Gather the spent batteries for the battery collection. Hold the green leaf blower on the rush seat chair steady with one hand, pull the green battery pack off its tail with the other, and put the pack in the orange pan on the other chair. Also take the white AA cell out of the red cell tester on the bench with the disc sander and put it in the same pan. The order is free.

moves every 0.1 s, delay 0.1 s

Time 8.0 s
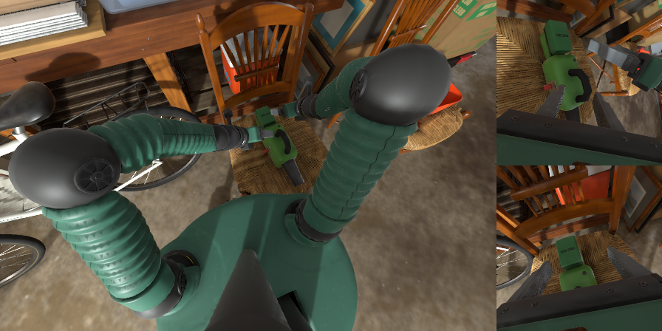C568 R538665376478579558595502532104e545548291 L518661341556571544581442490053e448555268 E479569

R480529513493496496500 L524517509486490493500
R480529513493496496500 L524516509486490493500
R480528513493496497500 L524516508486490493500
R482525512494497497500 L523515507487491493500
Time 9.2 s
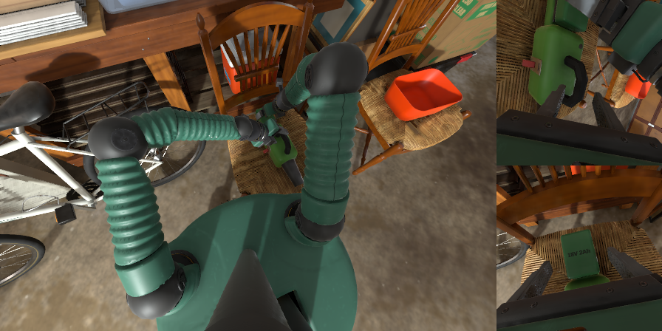C568 R524687385481589541591500541104e537562311 L535674346559574532568433531053e439580289 E479569

R500498498 L500498499
R500497497 L500497498
hold
hold
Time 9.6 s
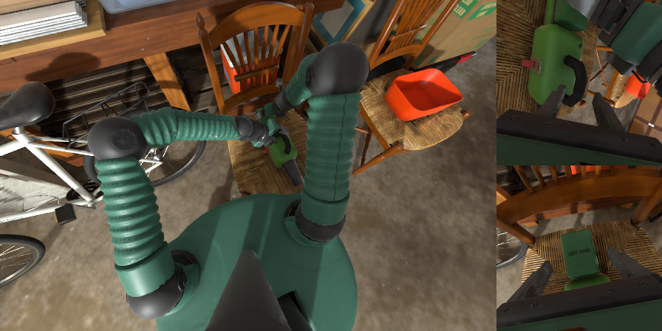C568 R524686385481589541591500541104e537561311 L535673346559574532568433531053e439580289 E479569

L499498499
hold
R498505503 L503503501
R495521510 L510513506
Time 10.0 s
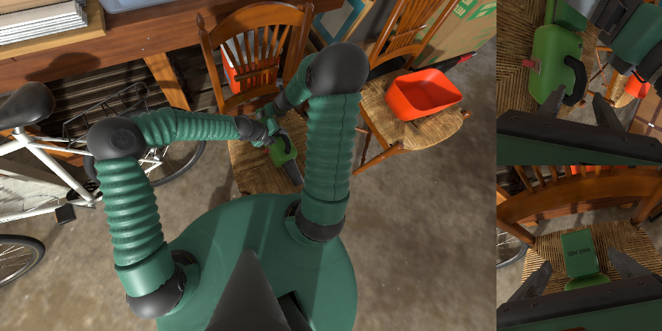C568 R524686385481589541591500541104e537561311 L535673346559574532568433531053e439580289 E479569

R494533514 L515520509
R494533514500501500500e523530526 L515519509
R494526512e527528521 L512514507
R495520509e527525517 L509511505
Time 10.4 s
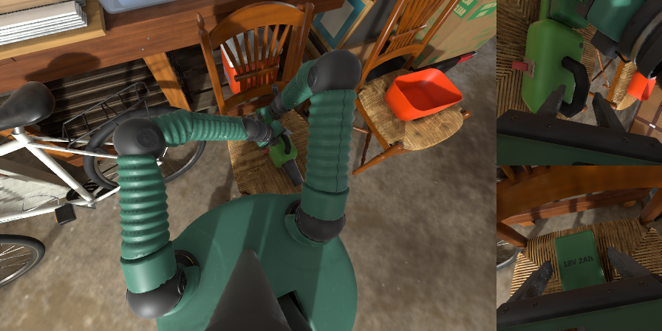C568 R521700391482589541592500540104e542571320 L541682350559574531568433531053e445586293 E479569

R497513506e524520511 L506508504
R498504504e516511505
Re506504502
hold
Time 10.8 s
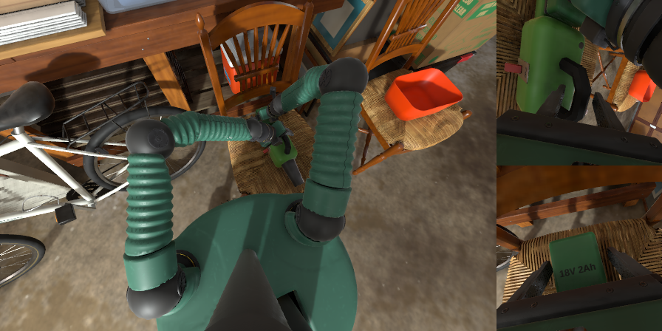C568 R520705393482589541592500540104e551579325 L543685351559574532568433531053e448590294 E479569

hold
hold
L500499499500500500460
L500499499500500500460
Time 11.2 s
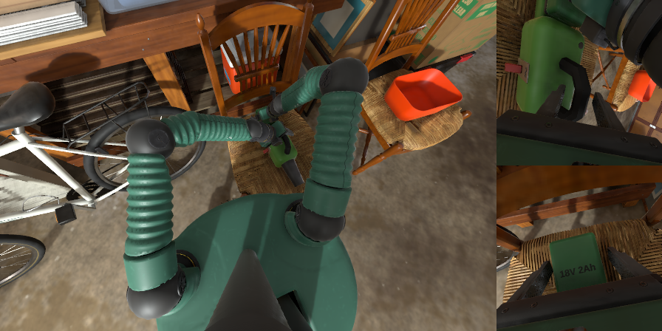C568 R520705393482589541592500540104e551579325 L543685351559574532568433531050e448590295 E479569

L499498499500500500460
L499498499500500500471
hold
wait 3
R500498499500500500460
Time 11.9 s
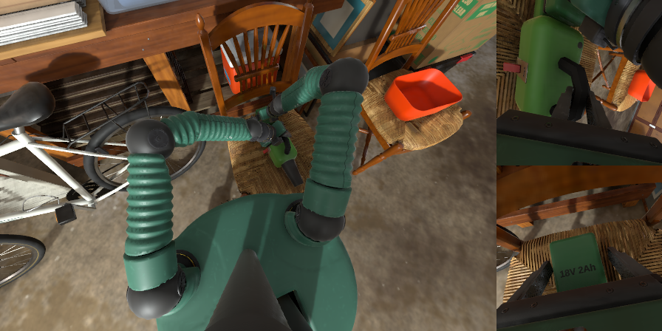C568 R520705393482589541592500540104e551579325 L543685352559574532567433531026e448590295 E479569

R500498499500500500460
R499498499501500500460
R500499499500500499460
R500499499500500500460
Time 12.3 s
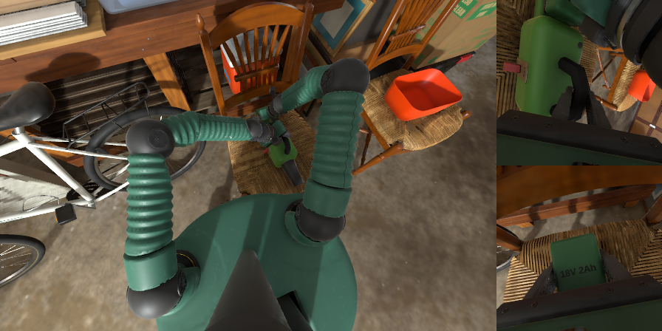C568 R520705393481589542592500540070e552579325 L543685352559574532568433531026e448590295 E479569

R501499499500501500490
R500499498500500500490
R499499498500500500490
hold
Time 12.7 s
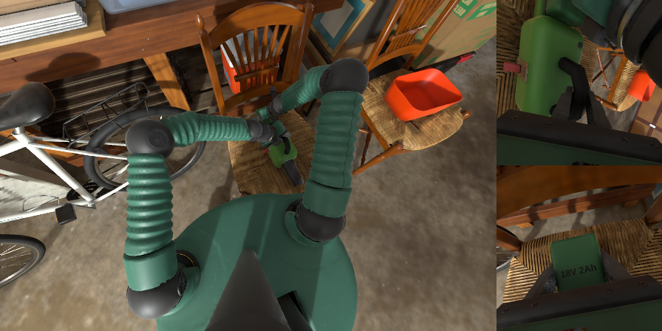C568 R520705394482589541592500540070e551579325 L543685352559574532568433531026e448590295 E479569

hold
R500498498 L499500499
R500495498e490496498 L499501499
R499493498e482493497
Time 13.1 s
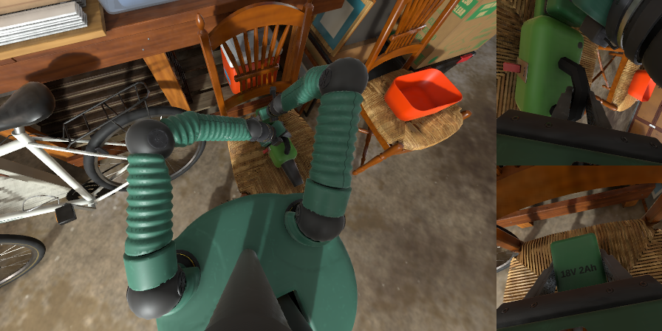C568 R520705394482589541592501540070e551579325 L543685352559574532567433531026e448590295 E479569

R500490498e476491495 L499502499
R500487498e474489493
R500484497500500499500e473489492
R500480499e475488490 L499501499
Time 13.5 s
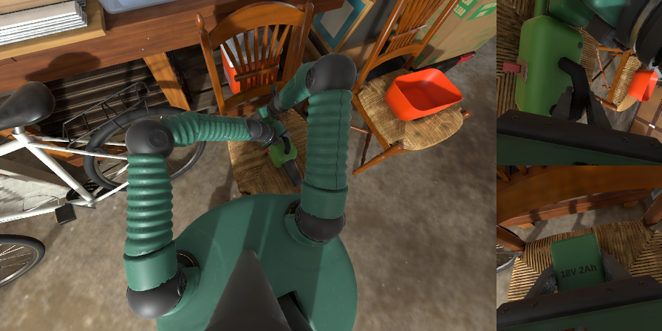C568 R520701394481589541592501540070e543575323 L543685352559574532567433531026e448590295 E479569

R500478498e477488489 L499500499
R500474498e478487487
R500468499e479485484
R500464499e481484482
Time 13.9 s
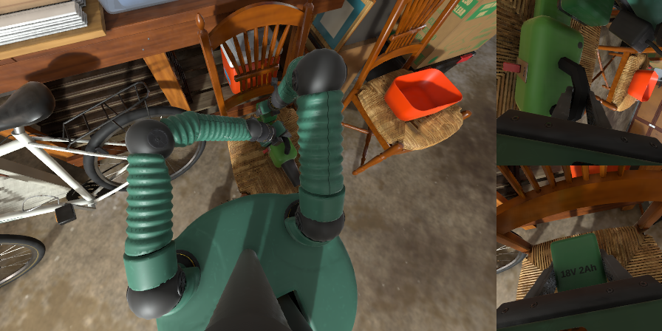C568 R520691393482589541592500540070e533569318 L543685352559574532567433531026e448590295 E479569

R500461499e484484481
R500467499e488488484
R500482499e494495492 L499499499
Re498500499
